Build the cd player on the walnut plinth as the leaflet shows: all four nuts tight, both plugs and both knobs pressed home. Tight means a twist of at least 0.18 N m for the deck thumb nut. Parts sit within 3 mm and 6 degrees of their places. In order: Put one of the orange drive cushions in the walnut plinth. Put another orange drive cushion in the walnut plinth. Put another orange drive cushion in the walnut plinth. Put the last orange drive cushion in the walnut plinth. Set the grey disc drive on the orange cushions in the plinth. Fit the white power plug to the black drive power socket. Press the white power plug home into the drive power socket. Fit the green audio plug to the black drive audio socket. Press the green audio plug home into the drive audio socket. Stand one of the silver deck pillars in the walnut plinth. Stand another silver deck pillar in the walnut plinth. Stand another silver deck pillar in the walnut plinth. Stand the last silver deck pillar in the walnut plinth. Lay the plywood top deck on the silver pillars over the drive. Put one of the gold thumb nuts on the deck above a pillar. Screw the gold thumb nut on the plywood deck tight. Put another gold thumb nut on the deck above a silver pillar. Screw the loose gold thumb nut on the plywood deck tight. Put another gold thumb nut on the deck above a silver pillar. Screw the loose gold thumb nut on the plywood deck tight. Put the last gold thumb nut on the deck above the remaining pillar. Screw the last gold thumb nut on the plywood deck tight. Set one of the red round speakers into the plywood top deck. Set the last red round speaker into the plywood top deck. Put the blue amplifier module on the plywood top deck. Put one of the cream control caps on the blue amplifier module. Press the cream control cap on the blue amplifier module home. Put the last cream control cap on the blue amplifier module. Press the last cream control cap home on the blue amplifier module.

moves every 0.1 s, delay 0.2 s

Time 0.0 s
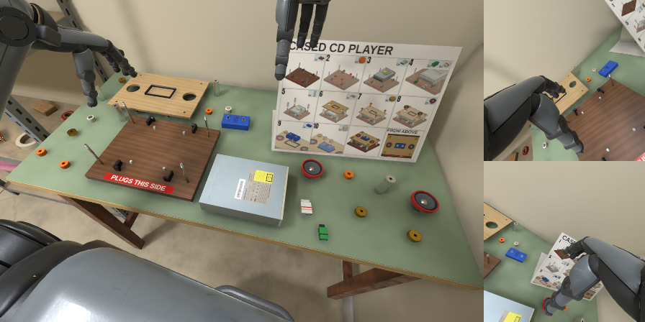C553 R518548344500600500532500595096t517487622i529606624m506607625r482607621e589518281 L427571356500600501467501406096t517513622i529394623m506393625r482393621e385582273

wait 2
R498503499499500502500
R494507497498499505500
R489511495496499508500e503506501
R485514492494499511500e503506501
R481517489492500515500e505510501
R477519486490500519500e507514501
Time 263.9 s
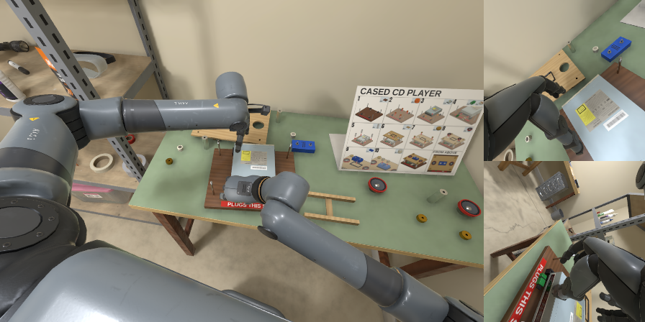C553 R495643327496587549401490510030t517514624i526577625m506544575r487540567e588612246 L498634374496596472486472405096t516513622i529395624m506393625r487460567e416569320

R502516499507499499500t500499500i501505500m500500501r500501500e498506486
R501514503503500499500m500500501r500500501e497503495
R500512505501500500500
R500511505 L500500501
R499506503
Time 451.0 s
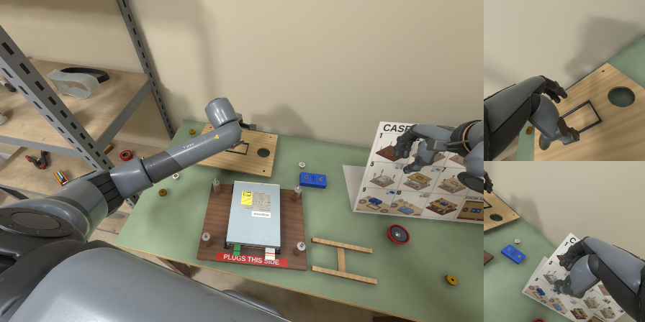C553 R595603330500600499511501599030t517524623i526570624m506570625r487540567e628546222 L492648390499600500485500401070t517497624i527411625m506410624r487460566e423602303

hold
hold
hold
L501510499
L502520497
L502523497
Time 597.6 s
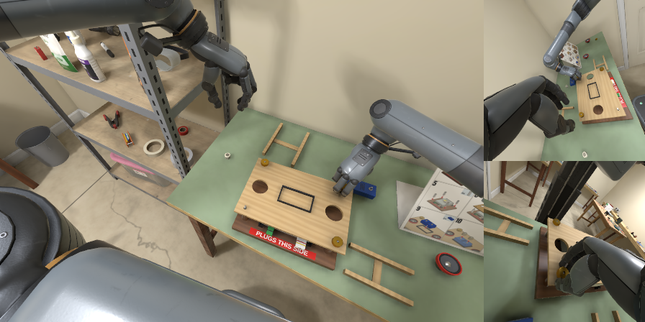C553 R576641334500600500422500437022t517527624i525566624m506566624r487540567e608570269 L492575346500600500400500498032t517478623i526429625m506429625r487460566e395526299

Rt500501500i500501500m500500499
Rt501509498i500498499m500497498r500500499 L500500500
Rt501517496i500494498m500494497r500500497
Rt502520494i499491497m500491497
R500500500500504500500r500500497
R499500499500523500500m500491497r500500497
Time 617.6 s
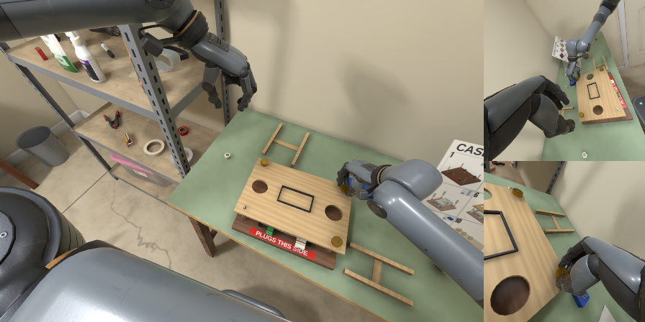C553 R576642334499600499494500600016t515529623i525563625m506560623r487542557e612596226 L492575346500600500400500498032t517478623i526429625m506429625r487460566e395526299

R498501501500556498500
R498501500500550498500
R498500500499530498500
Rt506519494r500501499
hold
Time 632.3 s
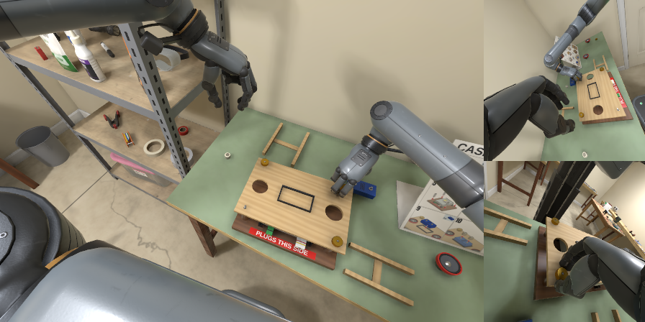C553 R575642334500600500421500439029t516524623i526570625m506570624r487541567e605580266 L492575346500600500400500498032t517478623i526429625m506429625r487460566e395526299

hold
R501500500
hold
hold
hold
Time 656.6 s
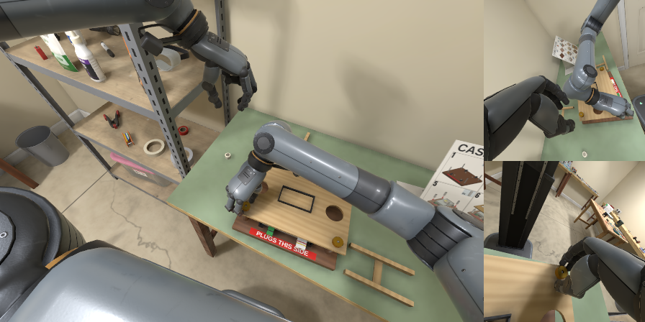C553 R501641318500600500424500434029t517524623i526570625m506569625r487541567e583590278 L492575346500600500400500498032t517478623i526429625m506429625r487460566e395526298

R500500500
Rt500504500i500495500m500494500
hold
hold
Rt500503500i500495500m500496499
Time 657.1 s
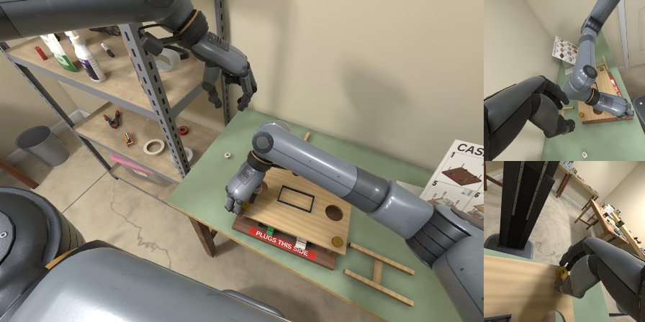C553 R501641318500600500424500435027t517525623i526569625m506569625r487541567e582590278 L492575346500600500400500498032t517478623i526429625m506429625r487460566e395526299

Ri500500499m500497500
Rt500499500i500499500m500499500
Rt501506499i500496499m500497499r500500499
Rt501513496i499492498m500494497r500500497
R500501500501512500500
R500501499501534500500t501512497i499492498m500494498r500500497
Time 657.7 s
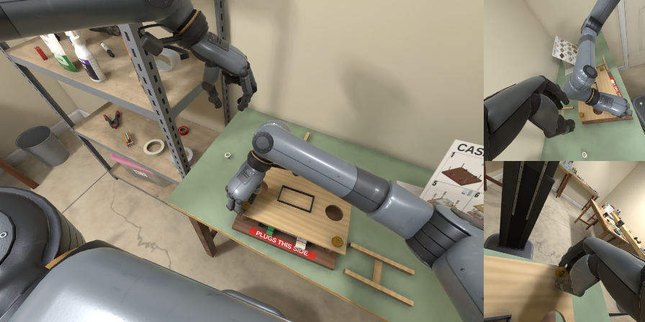C553 R501641318500600500424500435018t517529623i525565625m506562624r487541566e582590278 L492575346500600500400500498032t517478623i526429625m506429625r487460566e395526299

R500501499501550500500t502513497i499492498m500494498r500500497
R500501499500555500500t502515496i499491498m500494498e524521461
R500501499500555500500t503517495i499490497m500493497r500500497
R500501499501555499500t503518495m500492497r500500497e504529459
R499501499501554499500
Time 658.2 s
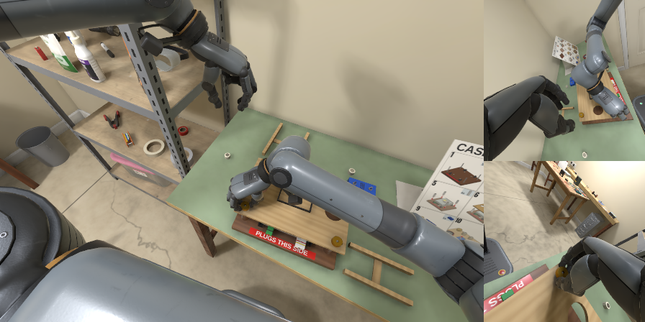C553 R501641319500600500400500503016t516530623i525564625m506560624r487541561e592596266 L492575346500600500400500498032t517478623i526429625m506429625r487460566e395526299

R499501498501555500500m500493497r500501497
R499501498501555500500
R499501498501555499500
R499501498501555499500
R499500498501555499500r500501499
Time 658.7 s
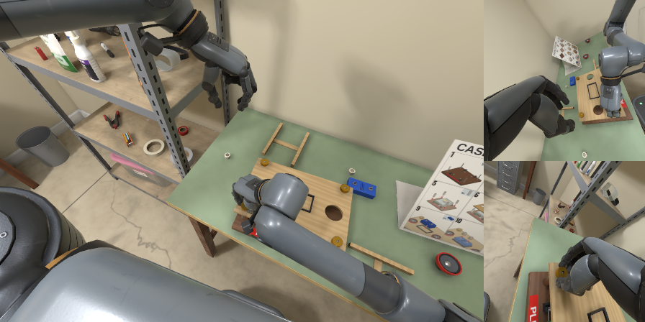C553 R501641318500600499450501587015t516530623i525564624m506560624r487542557e586613246 L492575346500600500400500498032t517478623i526429625m506429625r487460566e395526299

R499500498501555499500
R499500499501556499500
R499499499501543499500e453502504
R499499499500521499500
R499500499500506499500
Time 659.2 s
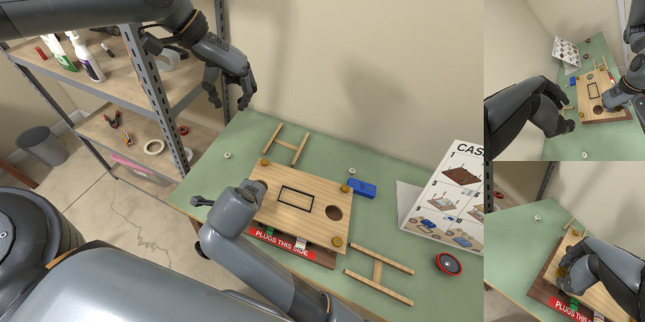C553 R502641318499600500546500589015t516530623i525564624m506560624r486543556e558622239 L492575346500600500400500498032t517478623i526429625m506429625r487460566e395526299

hold
Rt504514496i499491498m500494498
R499499500t502507498i500495499m500497499
Rt499500500i500499500m500499500
R499499501t499499500i500500499m500501500
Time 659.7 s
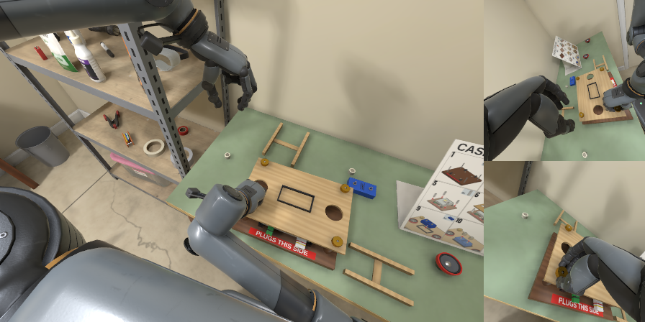C553 R501641318500600500556500583016t516530623i525565625m506561624r486543556e552622240 L492575346500600500400500498032t517478623i526429625m506429625r487460566e395526299

Rt500499500i500501500m500502500
R499498500500488500500t500498500i500502500
R500497501499466500500t500498500i500503500m500503500
R500497501499451501500t500496500i500505500m500507499r500499504e552495501
R501498500499446501500t501497500i500503500m500507499r500499505
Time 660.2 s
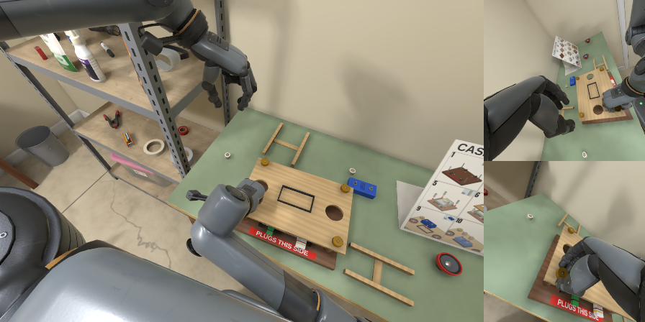C553 R501640318500600500544500590021t516527623i525567625m506564625r486543556e554622240 L492575346500600500400500498032t517478623i526429625m506429625r487460566e395526299

R501500500499445501500i500501500r500499505
R500500501500445501500m500501500r500499506
R499500501500445501500r500499505
R500500501499445501500r500499504
R501499501498446502500
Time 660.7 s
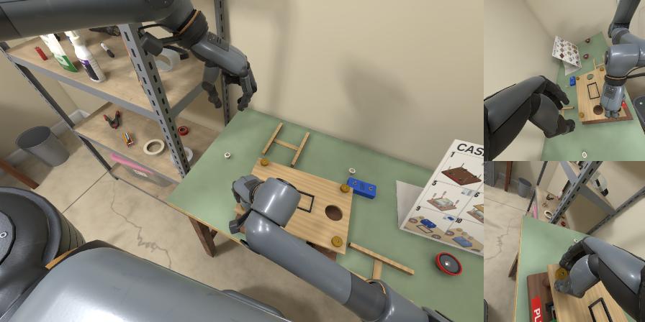C553 R501640318501600500447500584029t517524623i526570625m506570624r487541563e580616243 L492575346500600500400500498032t517478623i526429625m506429625r487460566e395526299

R501499501498446502500r500500501
R500499501499446501500
R500499500499445501500
R499501500499445501500e479478539
R499502500498445501500
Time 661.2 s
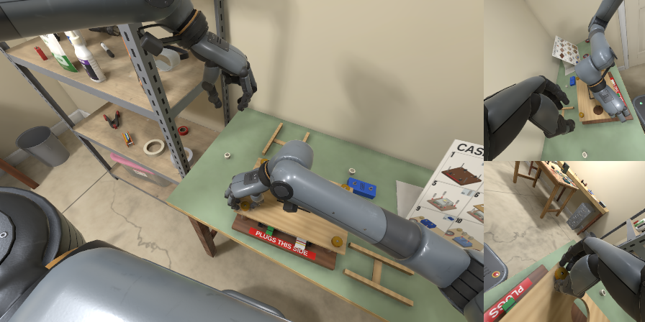C553 R500640318501600501400501499029t517524623i526570625m506570624r487540566e593598262 L492575346500600500400500498032t517478623i526429625m506429625r487460566e395526299

R499502499498457501500
R500501499499479500500
hold
R501499499
R500499500500500500500
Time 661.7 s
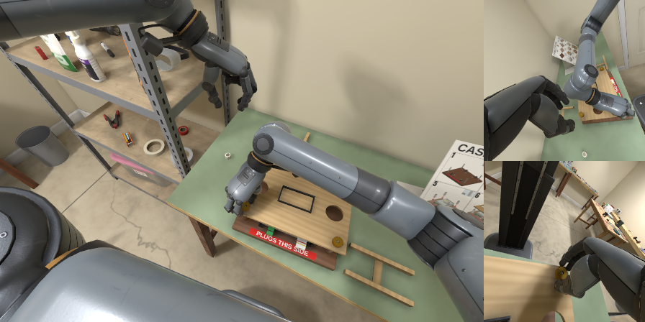C553 R501641318500600500424500435029t517524623i526570625m506570624r487541566e583590277 L492575346500600500400500498032t517478623i526429625m506429625r487460566e395526298

R500500500
hold
Rt500505500i499495500m500496501
hold
Ri499494500m500496500
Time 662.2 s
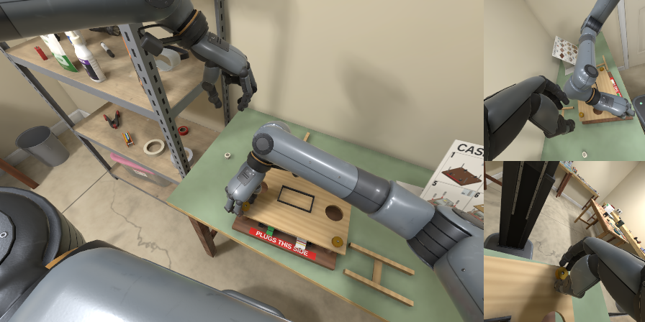C553 R500641318500600500424500435029t517524623i526569625m506570624r487541566e583589278 L492575346500600500400500498032t517478623i526429625m506429625r487460566e395526299

Rt500499500i500495500m500494500
Rt501504499i500498499m500498499
Rt502512497i500495498m500496498r500500498
Rt502520494i499492497m500494496r500500497
hold
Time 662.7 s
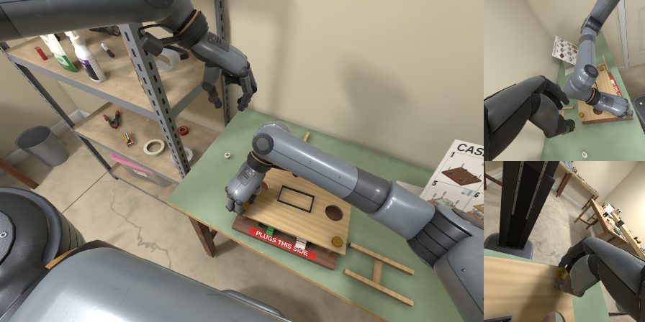C553 R500641318500600500424500435020t516527624i525564625m506563624r487541566e583589278 L492575346500600500400500498032t517478623i526429625m506429625r487460566e395526299

R499500500500512500500t502519494i499490497m500493497r500500497
R499500500500534500500t502515496i499492498m500495499r500500497
R499500500501549500500t502513497i499493498m500496499
R499501500501555500500t502515496i499492498r500500497
R499501500501555500500t503518495i499491497m500495498e517523461
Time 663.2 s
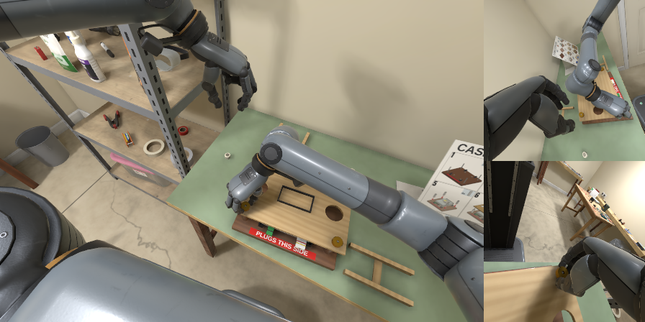C553 R501641318501600500407501462017t516529623i525564624m506562623r487541562e587592274 L492575346500600500400500498032t517478623i526429625m506429625r487460566e395526299

R499501500501555500500r500501497
R499501500501555500500i499491497e491534460
R499501500501555500500t503519494r500501498
R499501500501556499500
R499500500501555499500
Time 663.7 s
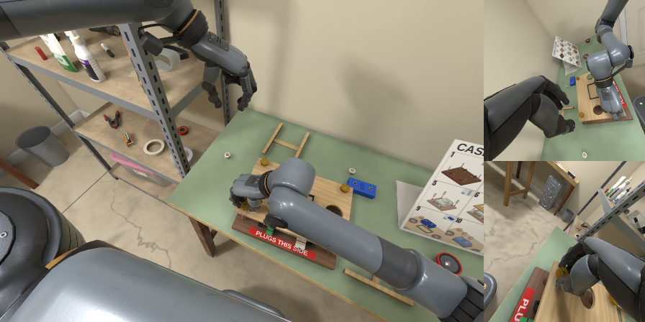C553 R501641318500600499420500559017t516529623i525563624m506562623r487541558e593605254 L492575346500600500400500498032t517478623i526429625m506429625r487460566e395526299

R499500501501555499500r500501499
R500500500501556499500
R500500500501555499500
R500500500501555498500t505518495m500494498e443507501
R500499499501543498500
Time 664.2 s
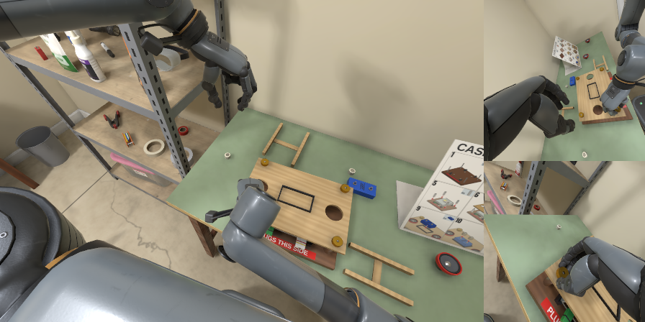C553 R501641318499600499509501600017t515529623i525563624m506562623r486543556e570620241 L492575346500600500400500498032t517478623i526429625m506429625r487460566e395526299

R500499500501521499500
R500499500500506499500
hold
Rt504514496i499491498m500495498
R500499500500500500500t502507498i500496499m500497499
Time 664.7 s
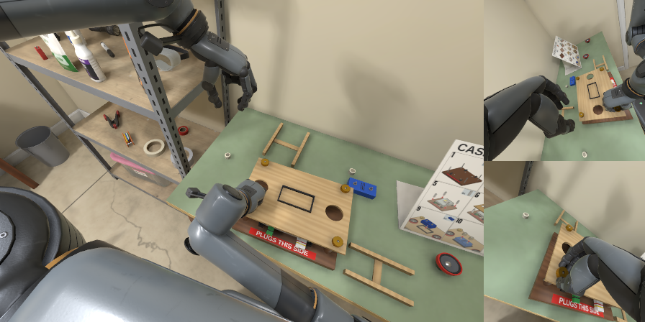C553 R501641318500600500555500583017t516530623i525564624m506562624r486543556e552622241 L492575346500600500400500498032t517478623i526429625m506429625r487460566e395526299

R500498500t499500500i500499500m500500501
Rt499499500i500501500m500501500
Rt500499500i500502500m500502500
R500498500500488500500t500499499m500502499
R500497500500466500500t500498500i500503500m500503500
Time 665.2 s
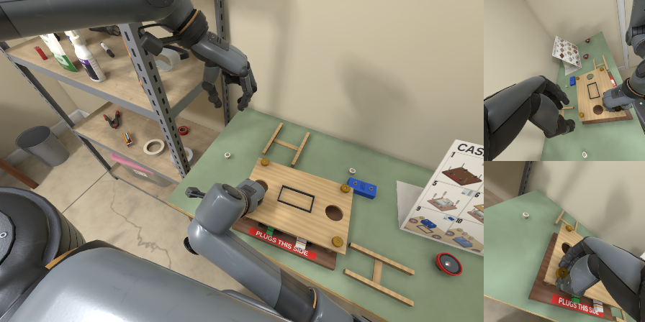C553 R501641318500600500555500583020t516528623i525565625m506564624r486543556e552622241 L492575346500600500400500498032t517478623i526429625m506429625r487460566e395526299

R501498500499451501500t500497500m500503500e553495500
R502499500499446501500m500502500
R501499501499445501500i500501500m500502500r500499504
R500500501499445501500t501499500i500501500r500498506
R499500501500445501500m500502500r500497507e547472521
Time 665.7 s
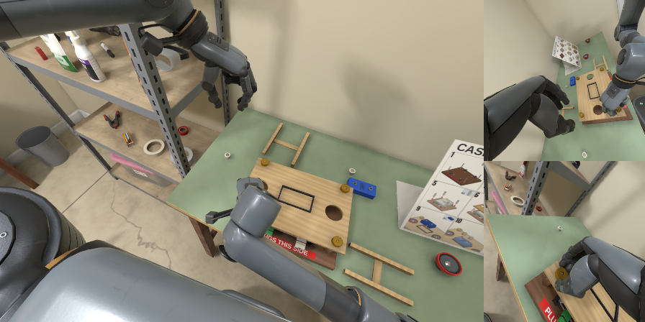C553 R501640318501600500485501599026t516525623i525568625m506568624r486543556e571620242 L492575346500600500400500498032t517478623i526429625m506429625r487460566e395526299

R500500501500445502500r500499506
R501499501499445502500r500500504
R501499501498446501500r500500503e517463538
R500499501499446501500
R499500500499445501500r500500501e490473540
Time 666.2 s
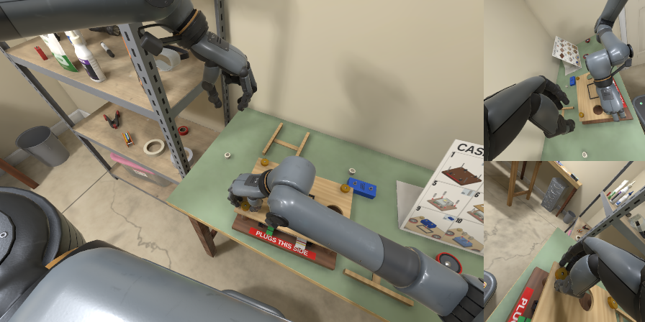C553 R501640318501600501408501538028t517524623i526569625m506570624r487540565e593604254 L492575346500600500400500498032t517478623i526429625m506429625r487460566e395526299

R499501500498445501500
R499501499498445501500
R499501499499457501500
R499501500499479501500
hold
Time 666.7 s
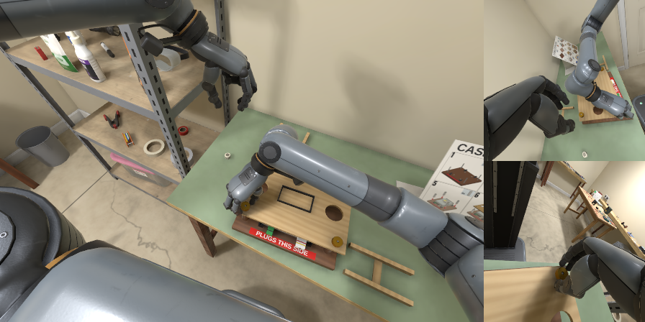C553 R500641318500600501418501443028t517524623i526569625m506570624r487540567e587590275 L492575346500600500400500498032t517478623i526429625m506429625r487460566e395526299

R501499499
hold
Rt500504501i499494500m500496501
hold
Rt500504500i499494500m500496500
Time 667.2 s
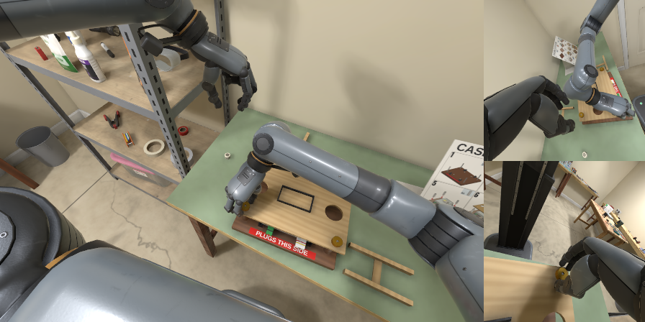C553 R500641318500600500424500435028t517524623i526569625m506570624r487540567e583589278 L492575346500600500400500498032t517478623i526429625m506429625r487460566e395526299

Rt500501500i500496500m500494500
Rt501508498i500496499m500497499r500500499
Rt501515496i499493498m500495498r500500497
Rt502521493i499490496m500494496
Rt502520494r500500497
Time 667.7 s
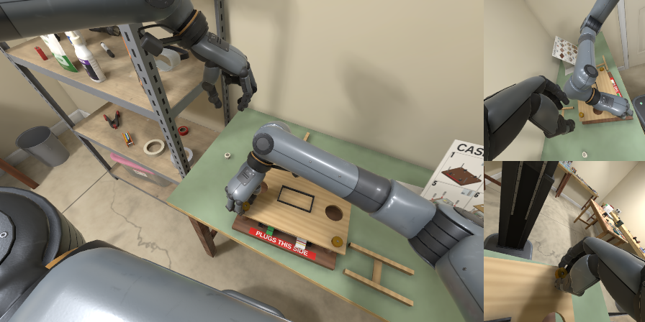C553 R500641318500600500424500435019t517527624i525564625m506563624r487540566e583589278 L492575346500600500400500498032t517478623i526429625m506429625r487460566e395526299

R499500500500512500500t502520494i499488496m500494498r500500497
R499501500501533499500r500500497
R500501500501549499500t503519494m500496499r500500497
R500501500501555500500r500500497
R500501500501555500500e518523461
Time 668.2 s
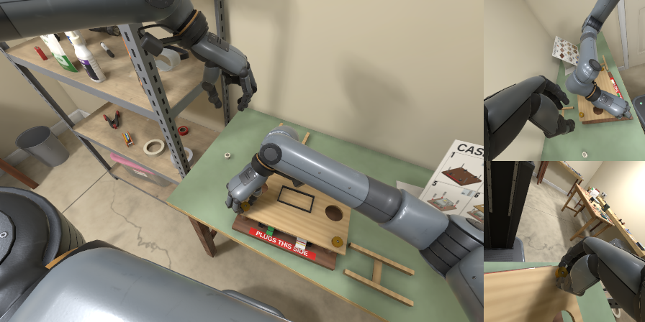C553 R500641318501600500407501462015t516529623i525563625m506560623r487540561e587591274 L492575346500600500400500498032t517478623i526429625m506429625r487460566e395526299

R500501500501555500500r500501497
R500501500501555500500e492535460
R500501500501555500500
R500501500501555500500
R500501500501555499500t505519494r500502499
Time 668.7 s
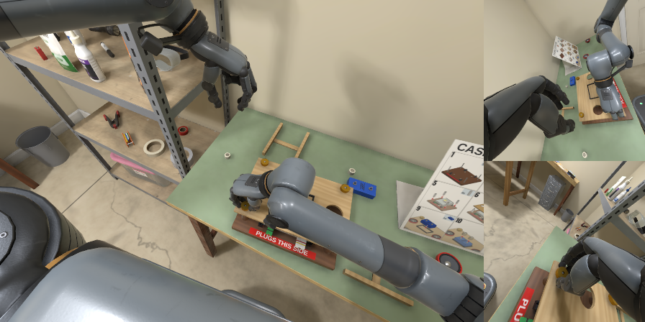C553 R501641318500600500419501559016t515529623i525563625m506560623r487541557e594604254 L492575346500600500400500498032t517478623i526429625m506429625r487460566e395526299

R500501500501556499500
R500500499501556499500
R500500499501556499500
R499500499501555498500e442507501
R499499499500543498500
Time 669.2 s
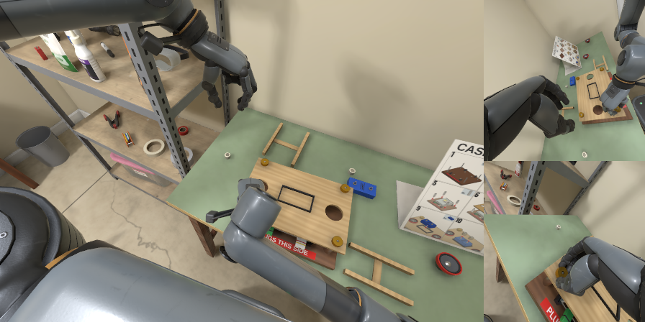C553 R501641318499600500509500600016t516530623i525563625m506560623r486543556e571620241 L492575346500600500400500498032t517478623i526429625m506429625r487460566e395526299

R499499499500521499500
hold
hold
Rt504516496
Rt504513497i499490497m500497499
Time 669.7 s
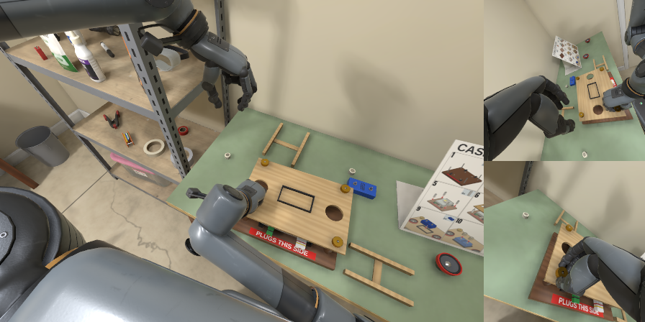C553 R501641318500600500555500583016t516530623i525564625m506561623r486543556e553622241 L492575346500600500400500498032t517478623i526429625m506429625r487460566e395526299

hold
Rt504514496i499489497
Rt504516495m500496498
Rt504518494i499487496m500495498
hold
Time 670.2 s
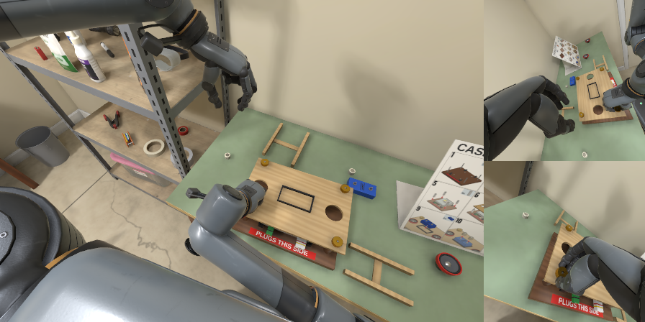C553 R501641318500600500555500583016t517530623i525564625m506561623r486543556e553622241 L492575346500600500400500498032t517478623i526429625m506429625r487460566e395526299

Rt503514496i499488496m500496499
Rt503511497i499491497m500497499
R500498500t501504499i500497499m500499499
Rt500499500i500501500m500501500
R500498499t500499500i500501500m500501500
R500498499500497500500t500499500i500502500m500502500
R500498500500478500500t500498500i500502500m500502500
R500497501500457501500t500495500i500505500m500505500r500499502e546497501
R501498501499448501500i500503499m500506500r500499505
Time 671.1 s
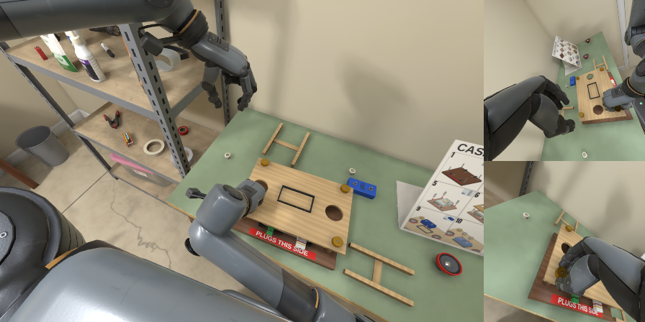C553 R501641318500600500554500584020t517528623i525567625m506563624r486543556e554622241 L492575346500600500400500498032t517478623i526429625m506429625r487460566e395526299

R501499501499446501500t500497500m500506500r500499505
R500500501499445501500m500503501r500499505e552480510
R499500501500445501500r500499505
R500500501499446501500i500499500r500499504
R500500501499446501500m500499500r500499504
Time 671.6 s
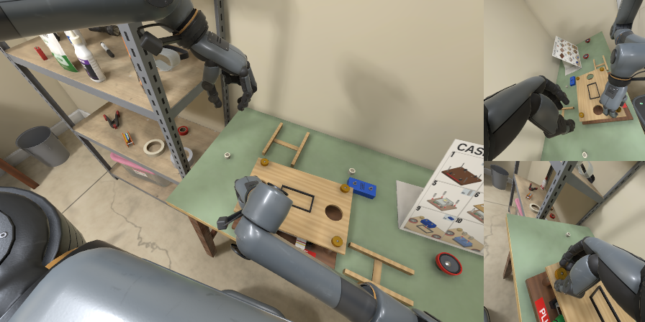C553 R501640318501600500455501589030t517524623i526570624m506570624r487542562e585613246 L492575346500600500400500498032t517478623i526429625m506429625r487460566e395526299

R500499501499445501500
R501499501499446501500
R500500501498446501500e497470539
R499500501498446501500
R499501500498445501500
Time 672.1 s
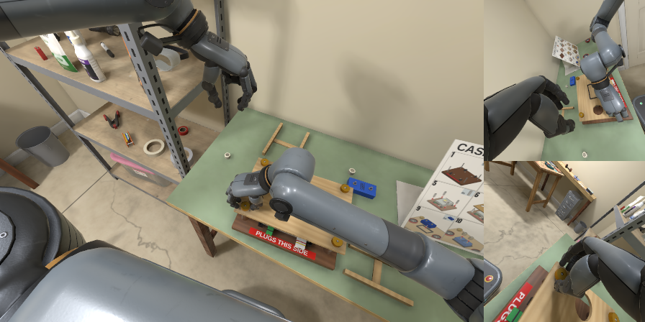C553 R500640318501600501402501518029t517524623i526569624m506570625r487540567e595597261 L492575346500600500400500498032t517478623i526429625m506429625r487460566e395526299

R499502499498449501500
R499502499499468501500
R500500500499488500500
hold
hold
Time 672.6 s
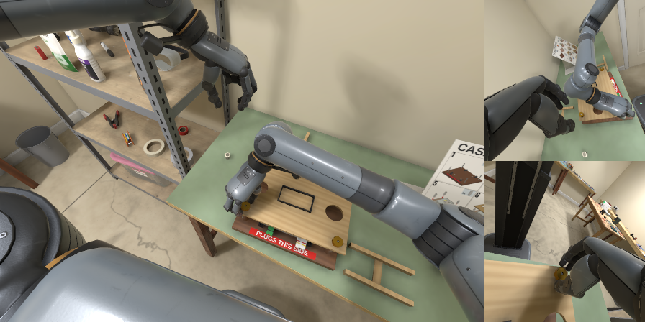C553 R500641318500600500423500436029t517524623i526569624m506570625r487540567e584588278 L492575346500600500400500498032t517478623i526429625m506429625r487460566e395526298

hold
hold
R499501500
R500501500
hold
